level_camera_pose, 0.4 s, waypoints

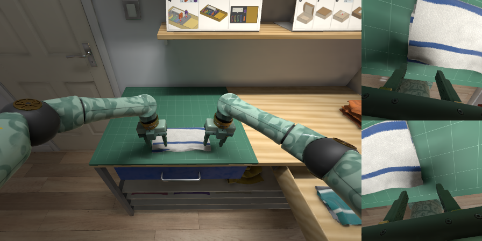R 142 529 423, -12 99 -2, 99 12 -1, 59. L -101 531 419, 11 99 -1, 99 -11 1, 60. Base. Head 0 43. Camera 1371, 0 68 73, 100 0 0
R535632356488599498599512499059 L475633355511599499599489501060 B500500500 E500500

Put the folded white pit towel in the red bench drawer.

R531634361489599500599511500059 L471634360511599499599489501060
